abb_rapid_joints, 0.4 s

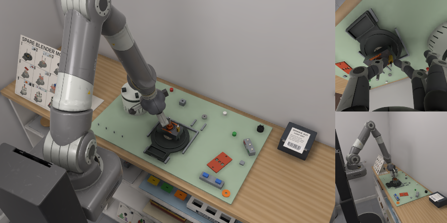R joints -11 32 -13 131 -5 4 -46, 515 -40 121, 24 -12 -96, 64 77 6, 14, tips 0 -20 175, 30 95 177, 0 17 178, -30 94 176. Torso joints 934. Base. Camera -338 -505 1197, 61 31 -73, 43 -90 -2
MoveAbsJ [-11.2,31.8,-13.2,131.5,-5.2,4.4,-46.1], vmax, fine, tool0;
g_MoveTo 13.7;
Set_thumb [0.0,-20.0,175.0];
Set_index [30.3,94.6,176.6];
Set_middle [0.0,17.0,178.4];
Set_ring [-30.3,94.3,176.1];
Set_torso [934.2];
Set_base [0.0,0.0,0.0];

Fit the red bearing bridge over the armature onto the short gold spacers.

MoveAbsJ [-12.3,24.5,-14.4,132.0,-8.0,12.0,-48.2], vmax, fine, tool0;
g_MoveTo 20.4;
Set_thumb [0.0,-21.9,175.0];
Set_index [30.3,117.8,162.3];
Set_middle [0.0,20.7,178.7];
Set_ring [-30.3,114.6,165.1];
